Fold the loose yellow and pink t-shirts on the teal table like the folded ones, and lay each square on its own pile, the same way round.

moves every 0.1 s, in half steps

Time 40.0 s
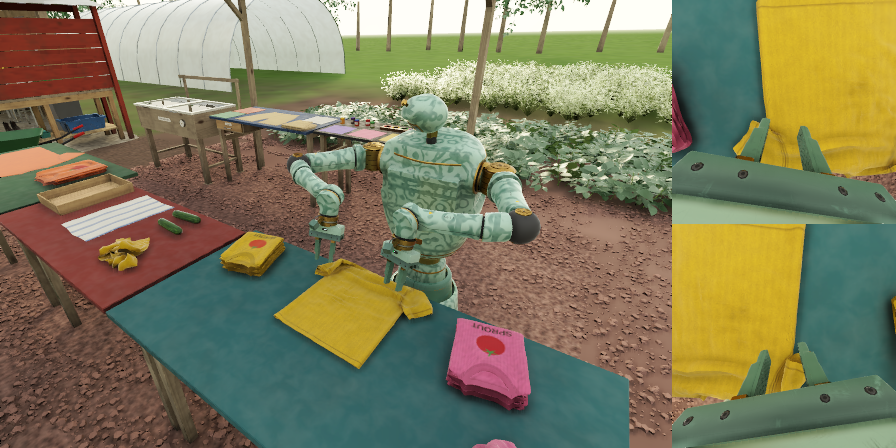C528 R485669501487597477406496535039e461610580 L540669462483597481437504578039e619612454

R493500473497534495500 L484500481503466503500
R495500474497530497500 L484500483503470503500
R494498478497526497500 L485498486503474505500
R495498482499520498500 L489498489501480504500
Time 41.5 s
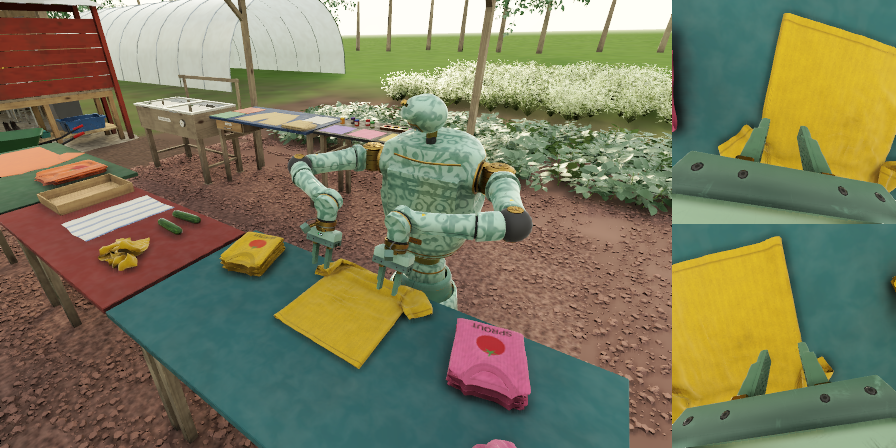C528 R483669494485597479419500558039e462609571 L535669456485597479419500559039e614611454

B511498500
B513497500
B514497500
B516497500
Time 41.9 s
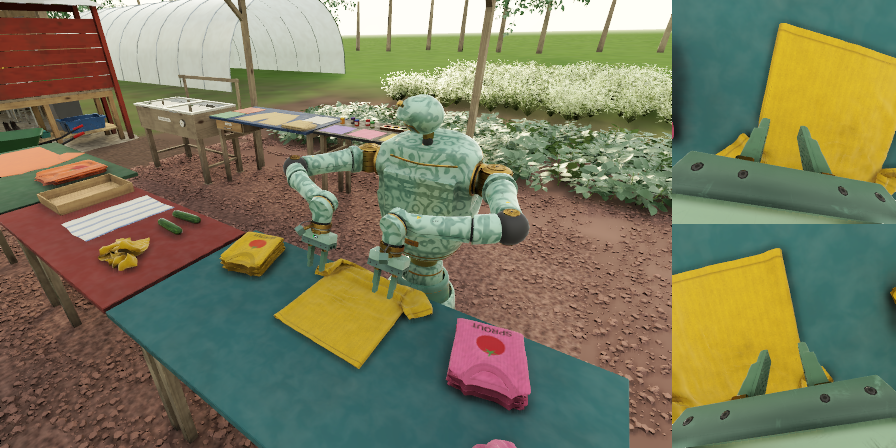C528 R479669490485597479419500558039e458609568 L531669452485597479419500559039e610611450

B518497500
B520497500
B521496500
B522496500
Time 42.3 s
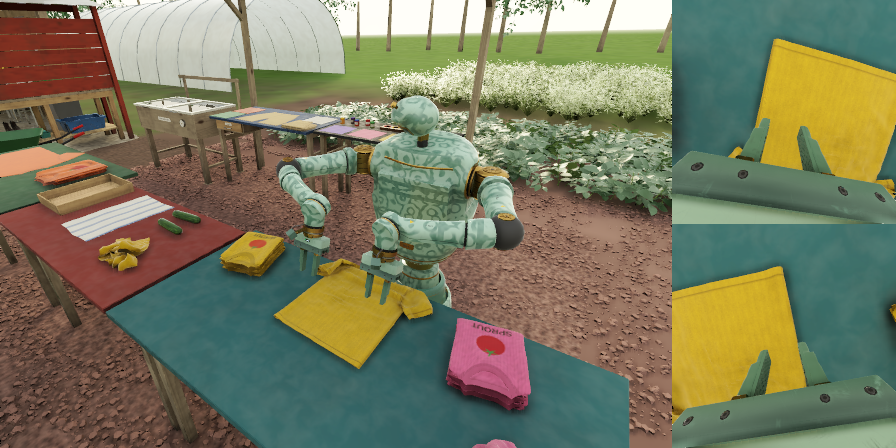C528 R473669484485597479419500558039e452609562 L525669446485597479419500559039e604611444

B522496500
B522496500
B523496501
B523496501
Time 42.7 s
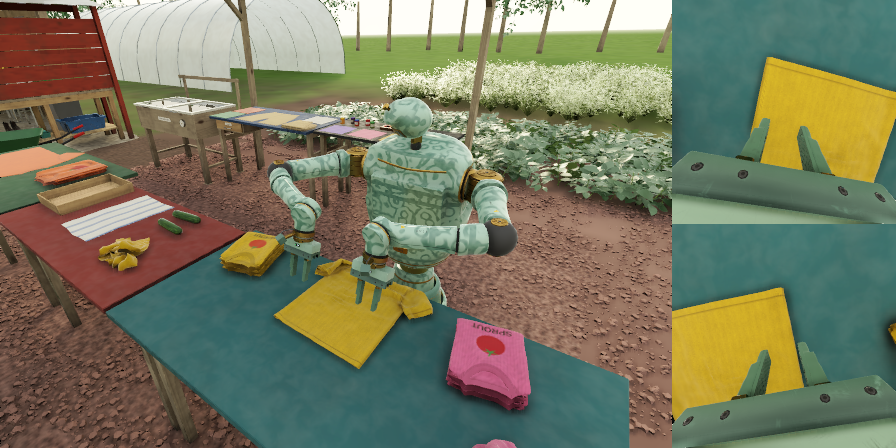C528 R466669477485597479419500558039e445609555 L518669439485597479419500559039e597611437

B522496500
B522496500
B521496500
B520496500
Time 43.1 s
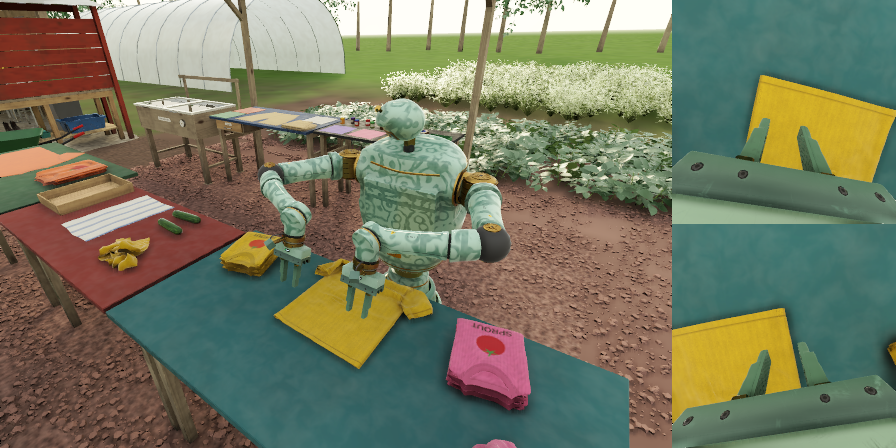C528 R459669470485597479419500558039e438609548 L511669433485597479419500559039e590611430

B518496500
B516497500
B515498500
B513498500
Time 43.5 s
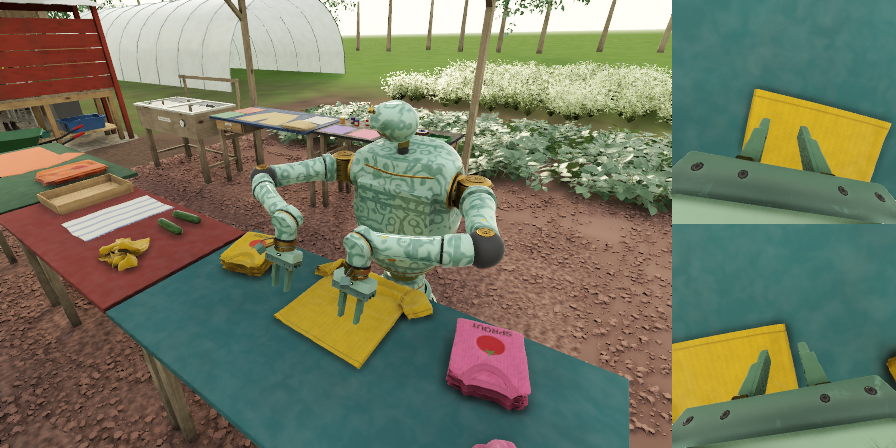C528 R453669465485597479419500558039e433609543 L505669427485597479419500559039e584611425

B511498500
B508498500
B506499500
R501498502 B504499500
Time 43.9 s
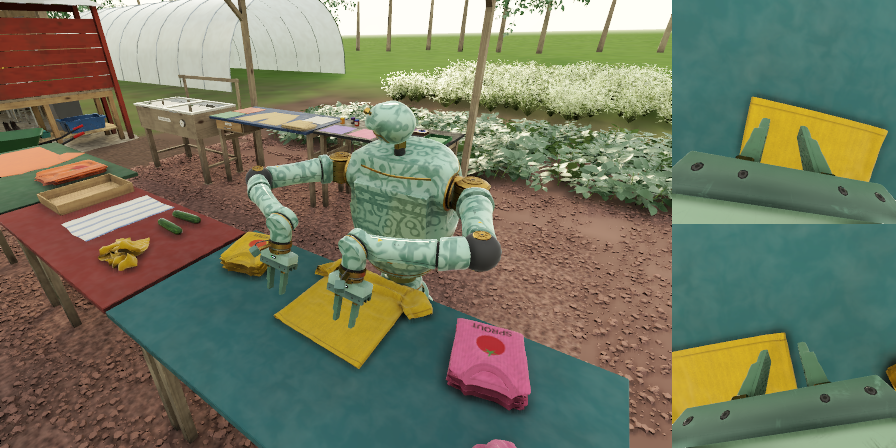C528 R450669462485597479419500558039e430609540 L502669425485597479419500559039e581611422

hold
hold
hold
hold
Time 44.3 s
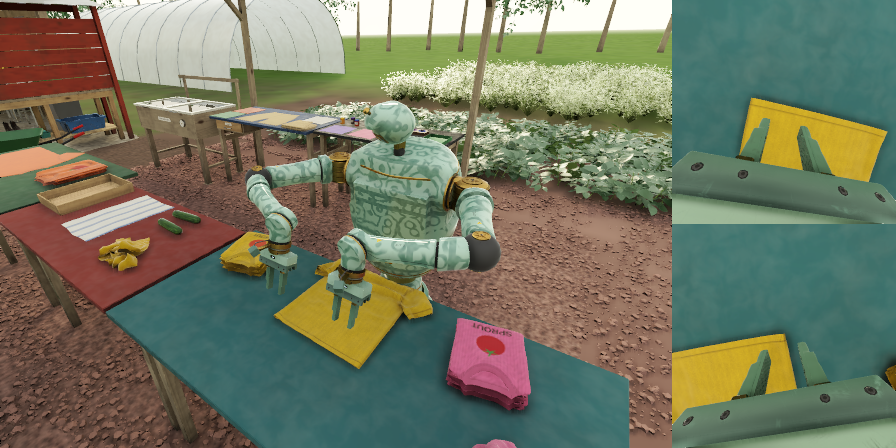C528 R450669462485597479419500558039e429609540 L502669425485597479419500559039e581611422

hold
R502500501
R506502500 L505504497
R512506495 L510510492
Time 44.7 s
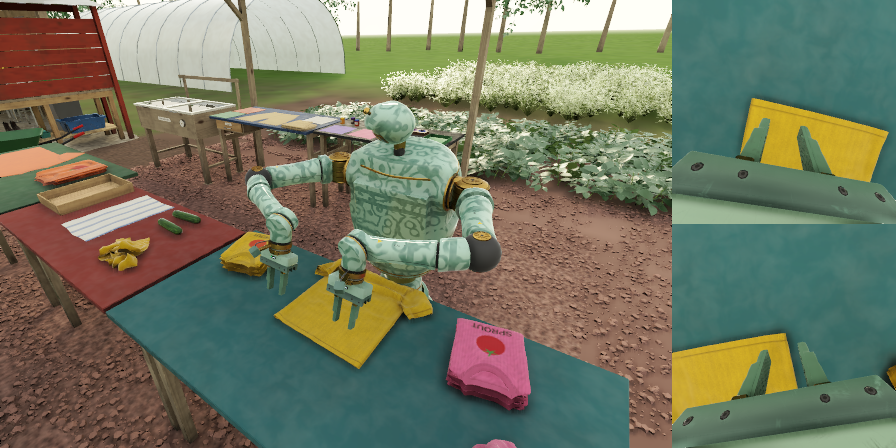C528 R451670462485597479419500558039e429609539 L503670424485597479419500559039e581611422

R519514491 L516520488
R525522490 L519528484
R527530491 L521536483
R527534491 L519542482
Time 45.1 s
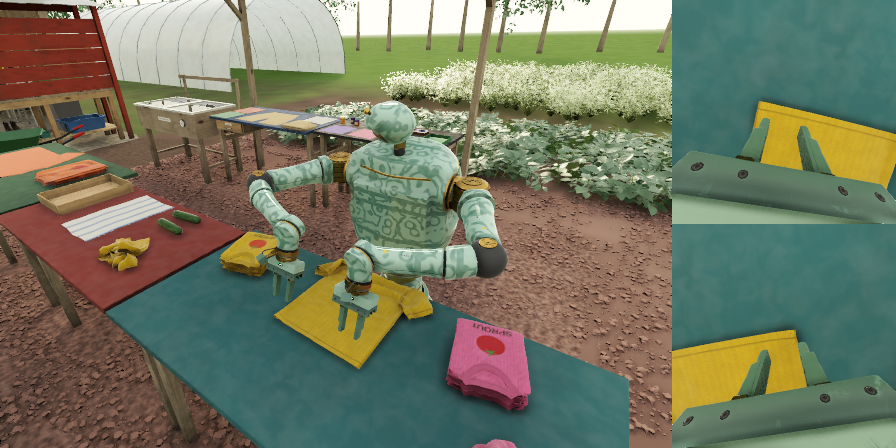C528 R456675459485597479419500558039e431612535 L507677421485597479419500559039e585615421

R521540491 L516548486
R516544494 L513550491
R509542498 L507546496
R504536501 L502540499
